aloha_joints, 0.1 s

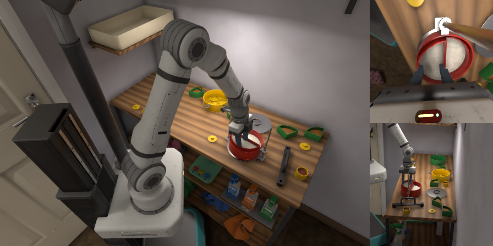R joints -38 24 123 -22 33 -80, 437 231 84, 15 -15 -98, 69 72 0, 41. Torso joints 433. Base. Camera 236 -379 810, -5 72 -70, 100 0 -7
[-0.656, 0.424, 2.140, -0.391, 0.581, -1.389, 0.37, 0.433, 0.000, 0.000, 0.000]

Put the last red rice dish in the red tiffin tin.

[-0.656, 0.461, 2.147, -0.419, 0.541, -1.356, 0.40, 0.433, 0.000, 0.000, 0.000]
